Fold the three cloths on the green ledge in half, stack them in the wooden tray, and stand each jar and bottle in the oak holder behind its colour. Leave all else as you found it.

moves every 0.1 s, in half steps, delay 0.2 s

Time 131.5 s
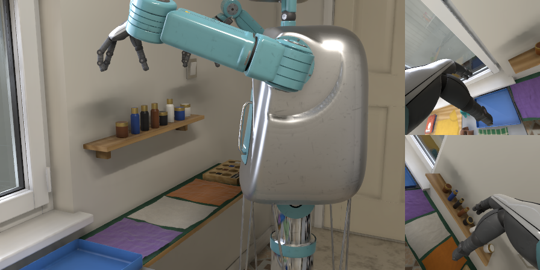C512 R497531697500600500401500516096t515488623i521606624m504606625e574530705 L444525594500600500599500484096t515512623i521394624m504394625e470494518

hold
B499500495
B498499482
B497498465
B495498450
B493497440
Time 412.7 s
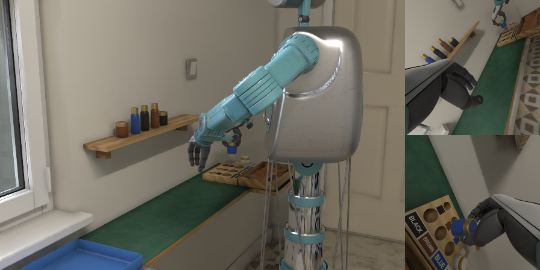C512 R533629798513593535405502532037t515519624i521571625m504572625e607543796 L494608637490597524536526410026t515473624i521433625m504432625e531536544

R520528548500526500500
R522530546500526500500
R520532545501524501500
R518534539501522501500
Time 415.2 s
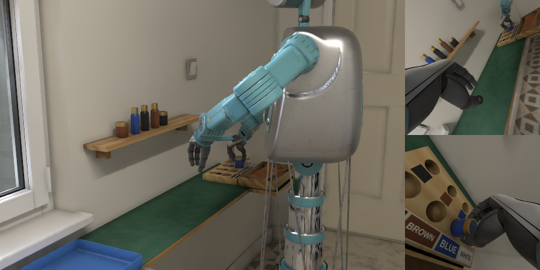C512 R542651817524592529422501562037t514519624i521570625m504572625e604557790 L494608637490597524536526410026t515473624i521433625m504432625e531536544

R499510499
R499510499
R500512500
R500510503
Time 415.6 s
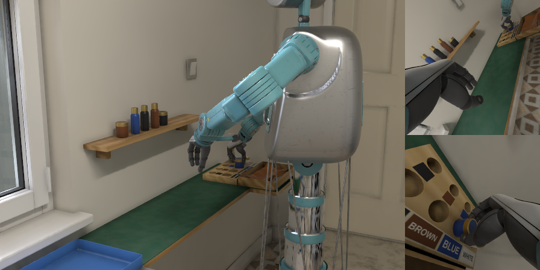C512 R542653816524593529422501562037t515519624i521570625m504572625e603559789 L494608637490597524536526410026t515473624i521433625m504432625e531536544

R500508500
R499506499
hold
R500500500
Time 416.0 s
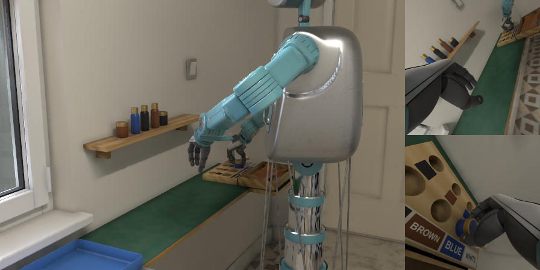C512 R542655817524592530422501562037t515519624i521570625m504572625e603560789 L494608637490597524536526410026t515473624i521433625m504432625e531536544

hold
hold
hold
hold
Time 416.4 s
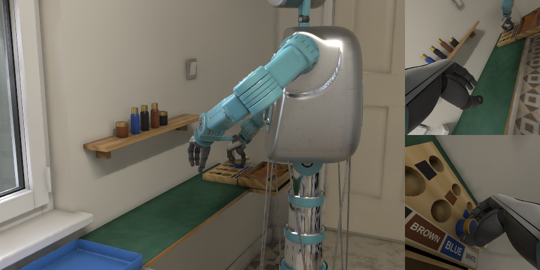C512 R541655817524592529422501562039t515518625i521571625m504572625e603560789 L494608637490597524536526410026t515473624i521433625m504432625e530536544

hold
Rt501508499i499496499m500497499
Rt500501500i500499500m500499500
Rt500499500i500501500m500501500
Rt500498500i500502500m500502500
Rt500498500i500502500m500502500
Rt500498500i500503500m500503500
Rt500493500i500509500m500508500
Rt500495500i500509500m500508500
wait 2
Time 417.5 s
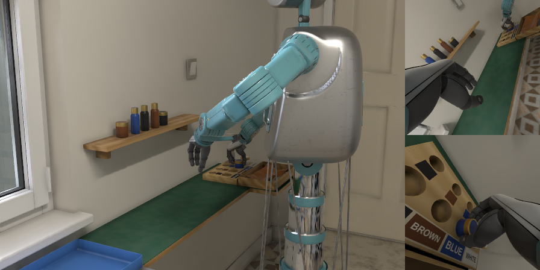C512 R542655817524592529422501562052t515512625i521579625m504580625e603560789 L494608637490597524536526410026t515473624i521433625m504432625e531536544

hold
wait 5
R500490500
R501478499
R501466499
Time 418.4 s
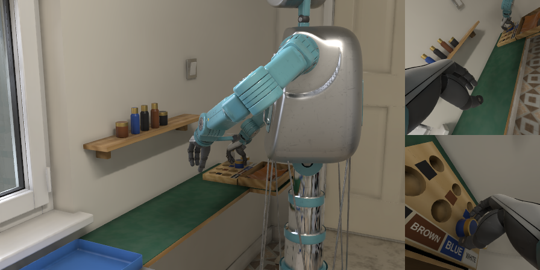C512 R541655817524592529422501562056t515511625i521582625m504582625e603560789 L494608637490597524536526410026t515473624i521433625m504432625e531536544

R500456497
R493450485500496500500
R485448469500488500500
R474454447500480500500
